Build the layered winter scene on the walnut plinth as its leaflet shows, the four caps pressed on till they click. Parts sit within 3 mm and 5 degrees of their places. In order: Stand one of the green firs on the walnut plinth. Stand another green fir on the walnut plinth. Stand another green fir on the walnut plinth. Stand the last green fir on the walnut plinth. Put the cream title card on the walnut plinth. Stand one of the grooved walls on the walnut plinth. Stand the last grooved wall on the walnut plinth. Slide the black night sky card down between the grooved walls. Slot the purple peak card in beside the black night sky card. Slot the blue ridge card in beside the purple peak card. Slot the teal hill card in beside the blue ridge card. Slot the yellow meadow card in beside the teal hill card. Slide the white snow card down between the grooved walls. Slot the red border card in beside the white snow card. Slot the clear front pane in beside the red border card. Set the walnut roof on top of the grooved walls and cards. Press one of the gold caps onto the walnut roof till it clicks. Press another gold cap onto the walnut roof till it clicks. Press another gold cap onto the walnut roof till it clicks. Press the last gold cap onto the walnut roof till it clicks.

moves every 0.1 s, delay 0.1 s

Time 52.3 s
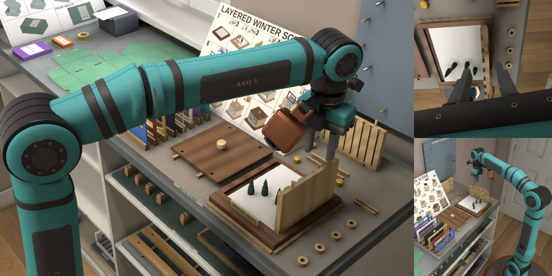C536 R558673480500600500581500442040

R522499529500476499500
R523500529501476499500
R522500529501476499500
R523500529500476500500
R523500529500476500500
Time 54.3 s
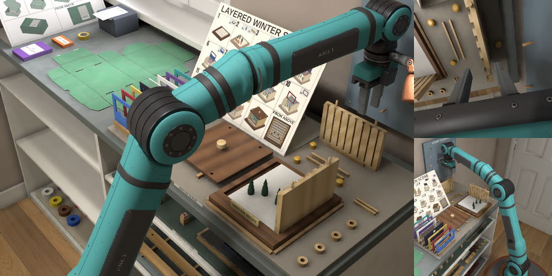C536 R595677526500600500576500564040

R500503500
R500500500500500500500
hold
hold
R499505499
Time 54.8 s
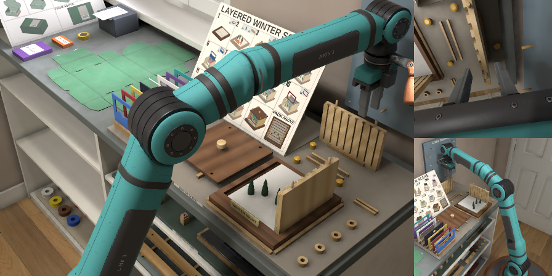C536 R595678526501600500576499565040

R499513498
R499525498
R500533498
R500531499
R499524499
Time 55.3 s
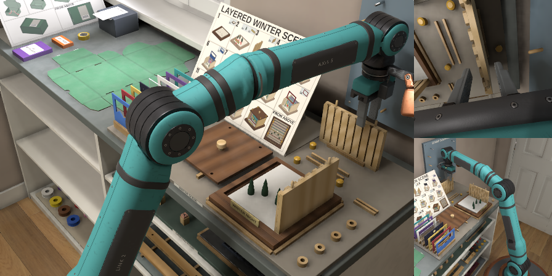C536 R595689526501600500576499565040

R499513499
hold
hold
hold
R499498500500500500460
hold
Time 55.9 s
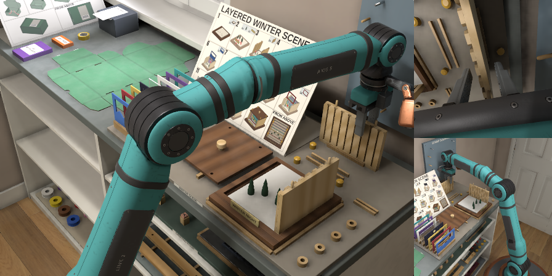C536 R595692526501600500576499565040

hold
hold
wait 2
R499495499
R499489499
R498482498
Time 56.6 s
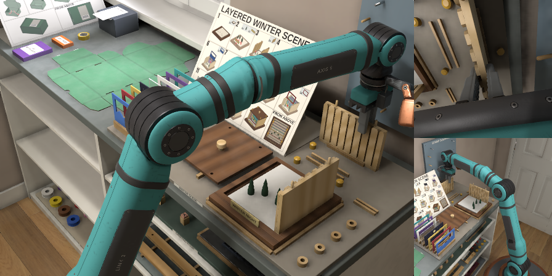C536 R595692526501600500576500565014

R497477497500499500500
R491478490500496500500
R481481479500491500500
R470486467500486499500
R461489457499482499500
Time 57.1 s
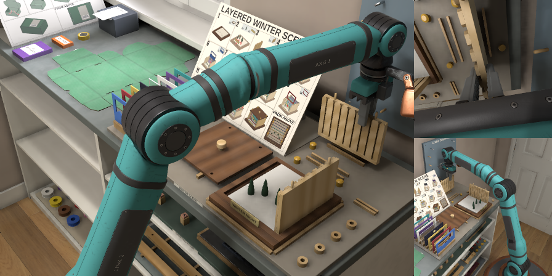C536 R592684522501600500571500570014

R456492455499479499500
R455495457498477499500
R457495464498477499500
R459496471498477499500
R462496479498477499500
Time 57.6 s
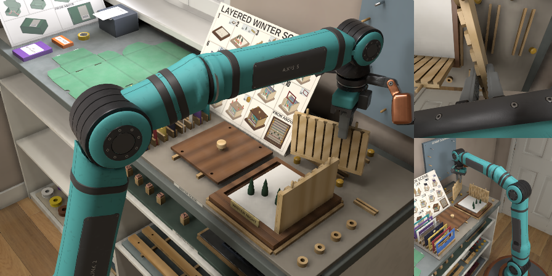C536 R573682504503600498545500589014

R463497486499477500500
R465497492499477500500
R467496497499477500500
R468497502498477499500
R469497505498477499500
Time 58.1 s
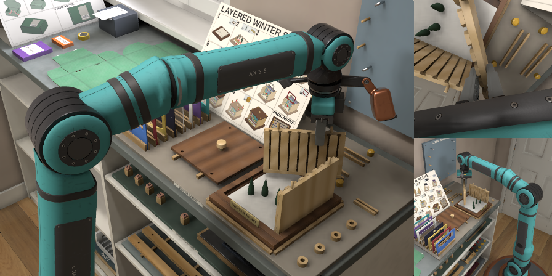C536 R560682500504600497515502599014

R470497508499477499500
R471497509499477499500
R471497510499477499500
R471497510499477500500
R471497510499477500500
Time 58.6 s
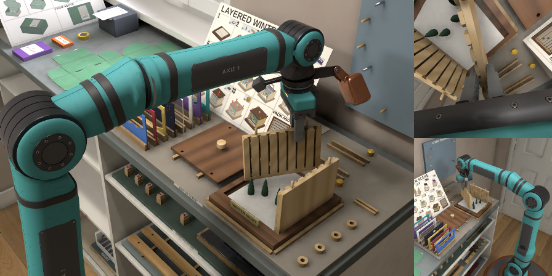C536 R546681503508600497477505597014

R471496510499477500500
R471497509498477499500
R473498509498478499500
R476499507499481499500
R481501506500485500500
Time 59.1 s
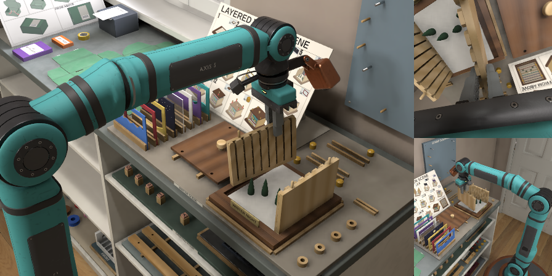C536 R534680508510599497445508583014

R487504504500490500500
R492507502
R496508500
R498505499500499500500
hold
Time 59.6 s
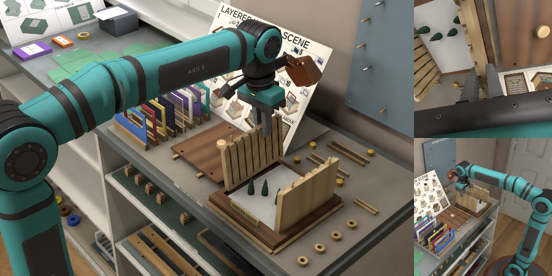C536 R530683509511599498436509576014

hold
hold
R499499499499500501500
R499501499
R499503499
R499503499500500501500
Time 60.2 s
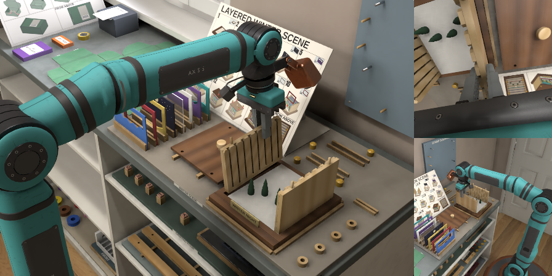C536 R530684509510599497436509576014

R498502499
R497501500
R497501500501500501500
R498500498502500502500
R500500496504500504500
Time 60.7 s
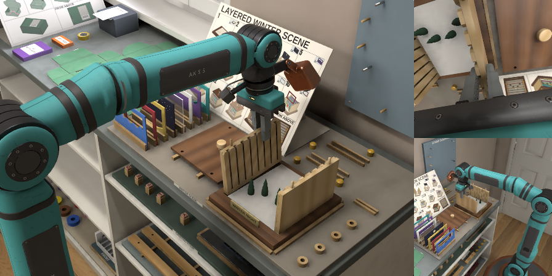C536 R529686509510600497435508576014

R501499495505501505500
R501500495505501505500
R501502496503501504500
R501504497501500504500
R501505499
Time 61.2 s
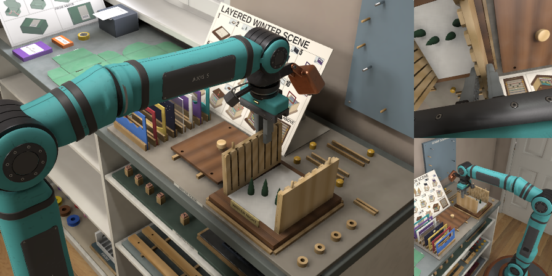C536 R530686508504600503435501576014

R501505500498500503500
R501505501498500503500
R501504501498500503500
R501503501
hold
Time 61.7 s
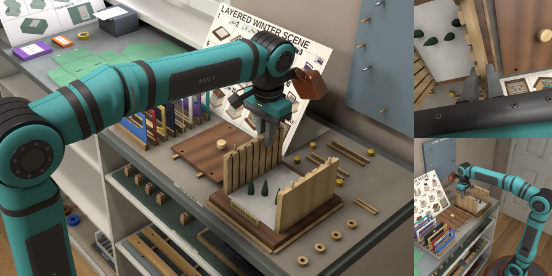C536 R531689508500600501435500576014

hold
hold
R499499500500500500512
hold
hold
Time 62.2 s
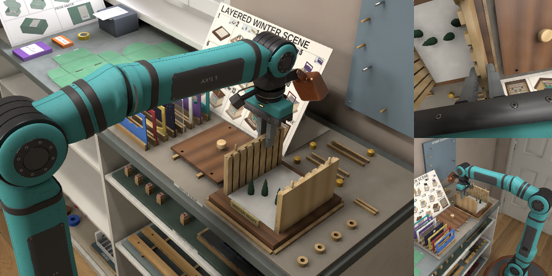C536 R531689508500600500435500576026

hold
R499497499
R499491499
R499482499
R498467501500501500500
R495455503500503500500
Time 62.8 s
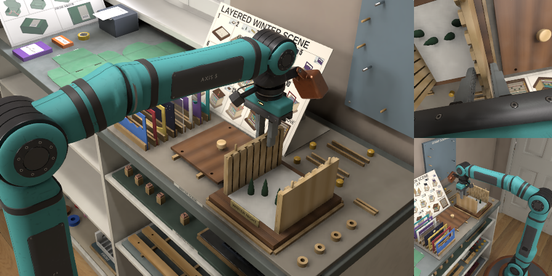C536 R531686508500600500435500576026

R488448509500507500500
R480450515500511500496
R472463523500516500500
R467478528500520500500
R463494531500522500500
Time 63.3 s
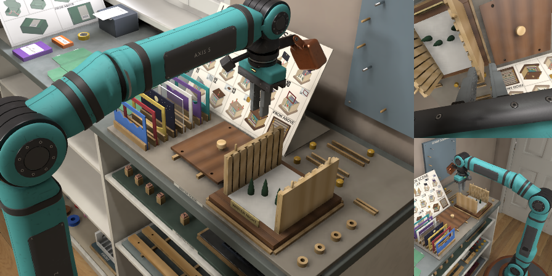C536 R526668513500600500444500583022

R461503532500523500500
R461508532500523501500
R461509532501523501500
R461509532501523501500
R461509532501523500500
